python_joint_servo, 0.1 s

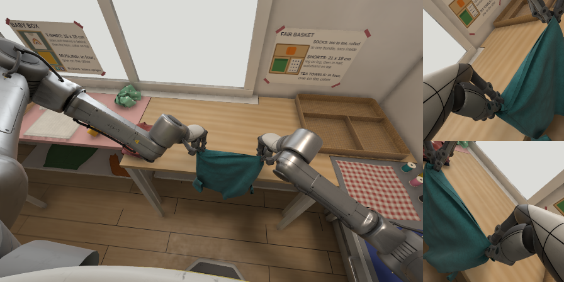R joints 23 35 -45 122 21 -76 36, 552 -122 1002, 0 0 -100, 89 45 0, 0, tips 18 46 134, 27 55 136, 6 53 136, -11 51 132. L joints 77 55 -118 120 9 -44 102, 552 127 1001, 0 0 -100, -89 46 0, 0, tips 19 -54 132, 29 -61 138, 4 -45 131, -11 -50 131. Torso joints 915. Base. Head 9 52. Camera 130 12 1607, 61 9 -79, 15 -99 0
right.servo_j([0.397, 0.617, -0.787, 2.124, 0.369, -1.328, 0.630])
right.gripper.move(0.000)
right.move_thumb(0.018, 0.046, 0.134)
right.move_index(0.027, 0.055, 0.136)
right.move_middle(0.006, 0.053, 0.136)
right.move_ring(-0.011, 0.051, 0.132)
left.servo_j([1.347, 0.958, -2.061, 2.098, 0.150, -0.768, 1.776])
left.gripper.move(0.000)
left.move_thumb(0.019, -0.054, 0.132)
left.move_index(0.029, -0.061, 0.138)
left.move_middle(0.004, -0.045, 0.131)
left.move_ring(-0.011, -0.050, 0.131)
torso.move(0.915)
base.move(0.000, 0.000, 0.000)
head.move(0.150, 0.900)

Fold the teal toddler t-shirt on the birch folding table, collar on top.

right.servo_j([0.417, 0.603, -0.788, 2.050, 0.381, -1.282, 0.608])
right.move_thumb(0.024, 0.088, 0.109)
right.move_index(0.017, 0.028, 0.122)
right.move_middle(0.005, 0.038, 0.127)
left.servo_j([1.337, 0.934, -2.054, 2.022, 0.163, -0.717, 1.765])
left.move_thumb(0.024, -0.089, 0.109)
left.move_index(0.018, -0.028, 0.122)
left.move_middle(0.005, -0.041, 0.129)
left.move_ring(-0.011, -0.052, 0.132)
torso.move(0.912)
